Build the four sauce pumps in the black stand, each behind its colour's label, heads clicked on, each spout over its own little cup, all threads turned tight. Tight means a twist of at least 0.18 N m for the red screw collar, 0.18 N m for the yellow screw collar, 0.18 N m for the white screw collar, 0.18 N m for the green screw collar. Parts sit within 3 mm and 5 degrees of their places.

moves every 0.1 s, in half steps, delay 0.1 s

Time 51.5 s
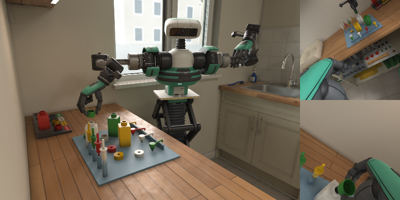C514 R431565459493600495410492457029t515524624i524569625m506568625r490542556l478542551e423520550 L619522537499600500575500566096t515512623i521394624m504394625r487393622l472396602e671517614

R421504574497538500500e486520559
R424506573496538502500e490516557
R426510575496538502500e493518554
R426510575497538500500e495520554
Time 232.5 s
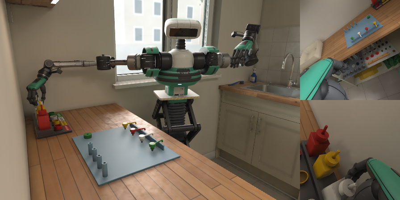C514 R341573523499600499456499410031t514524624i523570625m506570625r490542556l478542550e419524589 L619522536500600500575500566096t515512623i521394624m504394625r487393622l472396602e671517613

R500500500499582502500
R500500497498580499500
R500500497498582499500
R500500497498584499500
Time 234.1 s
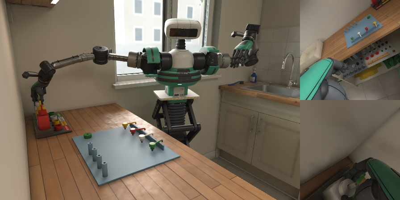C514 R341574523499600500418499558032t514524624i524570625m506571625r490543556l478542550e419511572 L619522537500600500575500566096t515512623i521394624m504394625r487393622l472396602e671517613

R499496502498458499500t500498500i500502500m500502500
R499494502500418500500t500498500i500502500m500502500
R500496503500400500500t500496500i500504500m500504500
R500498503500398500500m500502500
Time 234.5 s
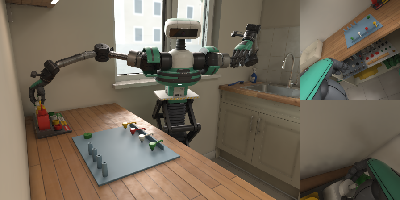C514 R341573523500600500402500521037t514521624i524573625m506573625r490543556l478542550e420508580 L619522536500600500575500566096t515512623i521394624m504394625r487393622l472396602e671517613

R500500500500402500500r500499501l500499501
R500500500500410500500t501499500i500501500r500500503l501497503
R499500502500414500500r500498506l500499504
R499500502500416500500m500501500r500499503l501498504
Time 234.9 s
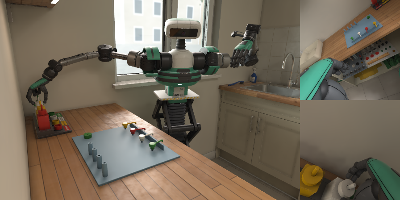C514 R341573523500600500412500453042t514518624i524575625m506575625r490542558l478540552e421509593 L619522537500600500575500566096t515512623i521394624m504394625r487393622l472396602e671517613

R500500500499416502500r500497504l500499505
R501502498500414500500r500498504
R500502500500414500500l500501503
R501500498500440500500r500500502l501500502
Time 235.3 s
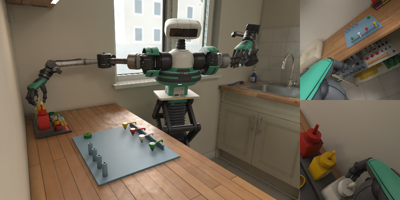C514 R341573523500600500457500410043t515518624i524576625m506576625r490539564l478539558e420521592 L619522537500600500575500566096t515512623i521394624m504394625r487393622l472396602e671517613

R501500498499476502500r500501501
Rr500501501
R500498503500500500500
hold
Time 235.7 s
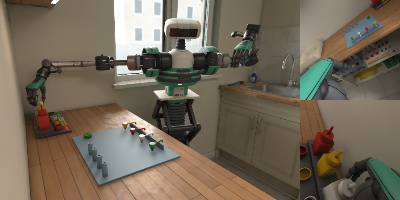C514 R341573523499600499474499403043t515518624i524576625m506576625r490540566l479539559e419524585 L619522536500600500575500566096t515512623i521394624m504394625r487393622l472396602e671517613

hold
Rt500502500i500498500m500498500
R500500500500498500500t500507500i500493500m500493500
R502500501500500500500t500501500i500498500m500498500
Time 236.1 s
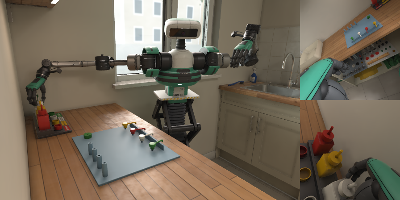C514 R341573523499600499474499403041t515519624i524574625m506575625r490540566l479539560e419524584 L619522536500600500575500566096t515512623i521394624m504394625r487393622l472396602e671517613

R500498500500506500500t501506499i500498499m500498499r500500499l500500499
R499498502500518500500t501510498i499496499m500497499r500500497l500500498
R500500500500532500500t501513497i499494499m500494498l501500497
R500500500500554500500t501511498i499493499r500500497
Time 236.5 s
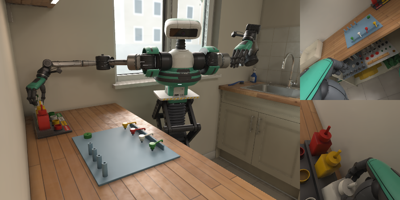C514 R341573523500600499466499406032t515524624i524572625m506571625r490540564l479539558e419524586 L619522536500600500575500566096t515512623i521394624m504394625r487393622l472396602e671517613

R500498500500572500500m500495499r500500497l501501497
R500498500500578500500r500500497
R500498500497580500500r500500497l500500498
R500498497497582500500r500500497l500500498e505446489
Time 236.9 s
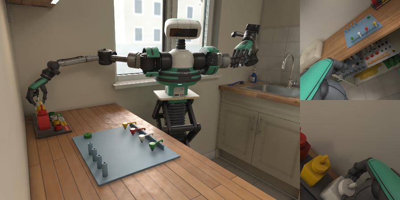C514 R341573523500600500423500436031t514525624i523571625m506571625r490540560l479540555e421515595 L619522537500600500575500566096t515512623i521394624m504394625r487393622l472396602e671517613

R500498497498586499500
R501498496498594499500
R500500497498602499500r499501498l500501498
R498500499498610499500
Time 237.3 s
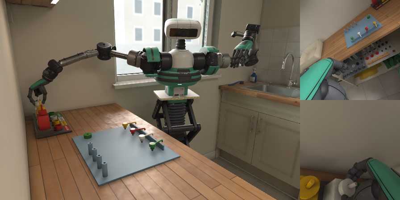C514 R341573523500600499400500497031t514525624i523571625m506571625r491540558l479540553e421506589 L619522537500600500575500566096t515512623i521394624m504394625r487393622l472396602e671517613

R500500500500612500500
R503502500500576500500t502511498r500502499l500501499
R503502500501530498500
Rt502509498i500495499m500496499
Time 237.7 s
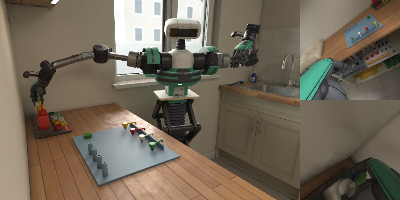C514 R341574523500600499418500557031t514525624i523571625m506571625r490542556l478541551e419509572 L619522536500600500575500566096t515512623i521394624m504394625r487393622l472396602e671517613

Rt502507499i500496499m500497499r500501500
hold
hold
hold
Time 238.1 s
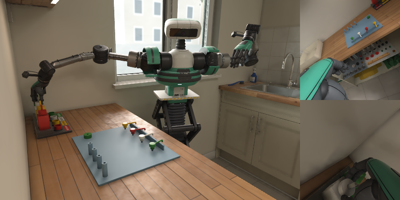C514 R341574523500600499418501557032t515524624i524571625m506571625r490543556l478541551e419510571 L619522537500600500575500566096t515512623i521394624m504394625r487393622l472396602e671517613

R501498498
hold
R500498500
hold
hold
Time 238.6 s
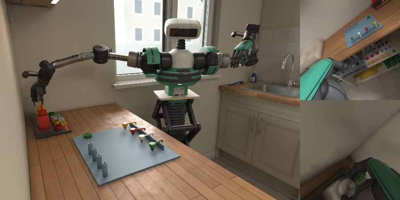C514 R341574523500600499418501557032t515524624i524571625m506570625r490543556l478541551e419510571 L619522537500600500575500566096t515512623i521394624m504394625r487393622l472396602e671517613

Rt501504500i500498500m500499500
Rt500501500i500499500m500499500
Rt500499500i500501500m500501500
R500498500499496502500t500499500i500502500m500502500
R500498500499460502500t500498500i500503500m500503500
R500498500500418500500t500497500i500503500m500503500
R500496503502398501500i500501500
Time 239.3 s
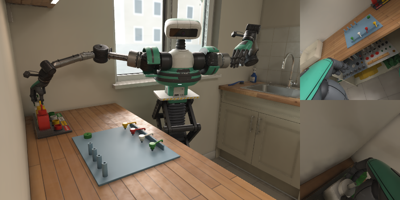C514 R341574522500600499412500547036t514522625i524573625m506573625r490543556l478541551e419508575 L619522536500600500575500566096t515512623i521394624m504394625r487393622l472396602e671517613

R500498503502398501500
R502500501500404500500e507516565
R500500500500410500500t500499500r500499502l500499501
R499500502500414500500i500501500m500501500r500499504l500498505
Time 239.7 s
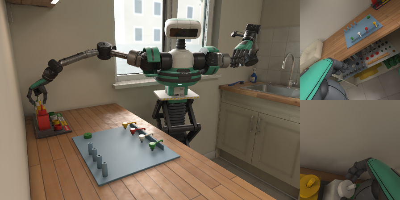C514 R341573523500600500403500475040t514519625i524574625m506575625r490543556l478541551e421506590 L619522537500600500575500566096t515512623i521394624m504394625r487393622l472396602e671517613

R499502502500416500500t501499500
R500502500499416502500r500499506
R500502500500416500500l501500502
R500500500500416500500t500499500r500499505l501500502
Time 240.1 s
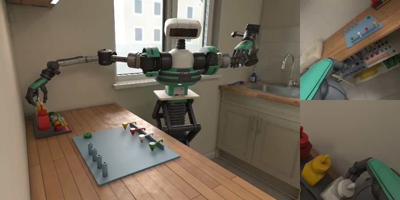C514 R341573523500600500436500423042t515519625i524575625m506576625r490541561l478539555e421517594 L619522537500600500575500566096t515512623i521394624m504394625r487393622l472396602e671517613

R501500498500440500500r500500502
R501500498500474500500r500500502l500500502
hold
R502498501l500500502
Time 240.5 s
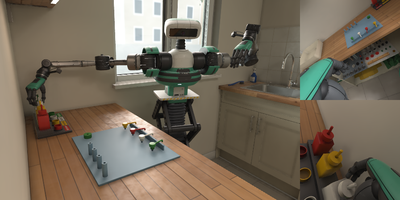C514 R341573523500600500474500403043t515518625i524575625m506576625r490541565l479539558e419524584 L619522536500600500575500566096t515512623i521394624m504394625r487393622l472396602e671517613

Rt500502500i499499500m500499500
R499500502500500500500t500506500i499493500m500493500
R498500499500498500500i500490500m500490500
R500500500500500500500t500505500i500495500m500495500
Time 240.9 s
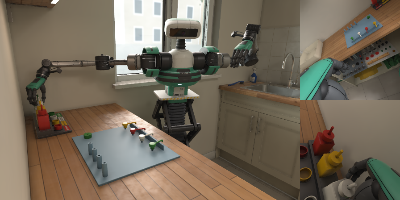C514 R341573523500600500474500403039t515520625i523573625m506574625r490541566l479539560e419524584 L619522537500600500575500566096t515512623i521394624m504394625r487393622l472396602e671517613

R500498500500504500500t500502500i500500499m500501500
R499498502500516500500t500508498i499499499m500500499r500500499l500500499
R500500500500528500500t501512497i499496499m500496498r500500497l501500497
R500500500499548502500t501513497i499494499m500493498
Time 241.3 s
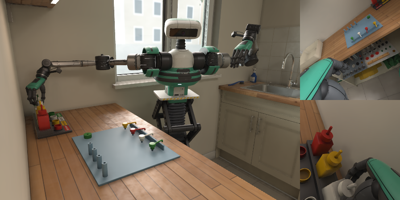C514 R341573523500600500470500405033t515522625i524570625m506571625r490541566l478539559e419524585 L619522536500600500575500566096t515512623i521394624m504394625r487393622l472396602e671517613

R500498500499568502500i499493499r500500497l501501497
R500498500499580502500t502511498r500500497l501500498
R501498498498582499500l500500498
R501498498498582499500r500500497l500500498
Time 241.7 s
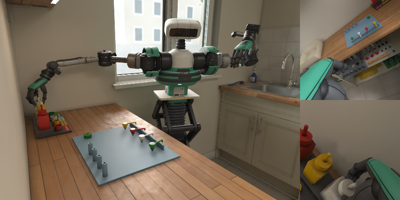C514 R341574523499600500430500428031t514524624i523569625m506570625r490541562l479540556e421516595 L619522537500600500575500566096t515512623i521394624m504394625r487393622l472396602e671517613

R500498497497584500500
R501498496497590500500t502512497r500500497l500501498
R500498497498600499500
R498500499498610499500
